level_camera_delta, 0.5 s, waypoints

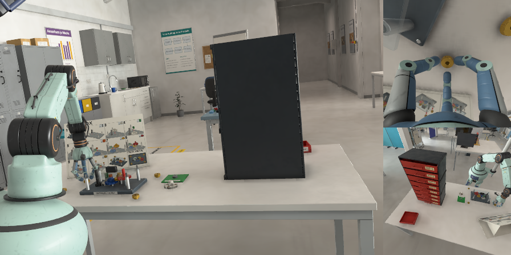R -553 442 1618, 0 100 0, -98 0 18, 34, tips 0 -25 145, 21 12 145, -21 13 145. Base. Camera 472, -2 16 99, 99 12 0

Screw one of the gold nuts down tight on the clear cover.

R500512500500500500510t500495502i505504503m495502503 B500500500
